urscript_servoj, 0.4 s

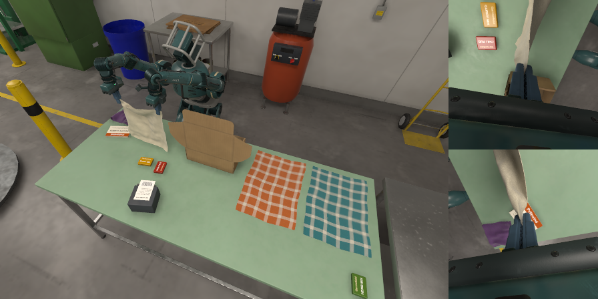R joints 130 10 -121 35 -45 108 113, 557 -159 1120, 0 7 -100, 100 0 0, 2. L joints 126 1 -111 27 129 -111 -62, 556 92 1119, 0 -9 -100, -100 0 0, 2. Torso joints 246. Base. Camera 1314 737 1857, -64 -23 -74, -36 93 2
servoj([2.2717, 0.1673, -2.1126, 0.6145, -0.7879, 1.8907, 1.9791]) # right
rq_move(251) # right
servoj([2.1977, 0.0165, -1.9407, 0.4666, 2.2565, -1.9414, -1.0844]) # left
rq_move(251) # left
set_torso([0.246])
set_base([0.000, 0.000, 0.0000])

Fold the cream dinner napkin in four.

servoj([2.4213, 0.3605, -2.1302, 1.0847, -0.7321, 1.7404, 2.1675]) # right
rq_move(255) # right
servoj([2.3036, 0.2593, -1.9019, 1.0087, 2.3058, -1.7922, -0.8306]) # left
rq_move(255) # left
set_torso([0.245])
set_base([0.000, 0.000, -0.0001])
